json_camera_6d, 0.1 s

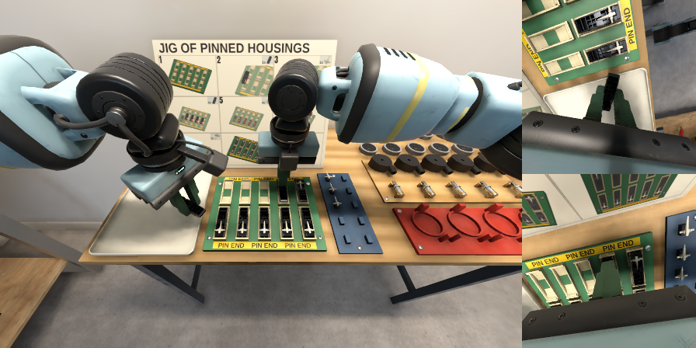R 51 13 427, 0 67 74, 100 0 0, 0. L -138 58 348, 0 68 74, -50 64 -59, 18. Base. Head 0 48. Camera 356, 0 -68 -74
{"right": {"position": [0.051, 0.013, 0.427], "rotation": [0.003, -0.742, 0.671, 1.000, 0.001, -0.004], "gripper": 0.000}, "left": {"position": [-0.138, 0.058, 0.348], "rotation": [0.867, 0.368, -0.335, -0.498, 0.638, -0.587], "gripper": 0.018}, "base": [0.000, 0.000, 0.000], "head": [0.001, 0.830]}

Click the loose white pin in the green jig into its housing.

{"right": {"position": [0.051, 0.020, 0.434], "rotation": [0.003, -0.737, 0.676, 1.000, -0.001, -0.005], "gripper": 0.000}, "left": {"position": [-0.127, 0.053, 0.352], "rotation": [0.733, 0.502, -0.458, -0.680, 0.539, -0.497], "gripper": 0.013}, "base": [0.000, 0.000, 0.000], "head": [0.000, 0.830]}
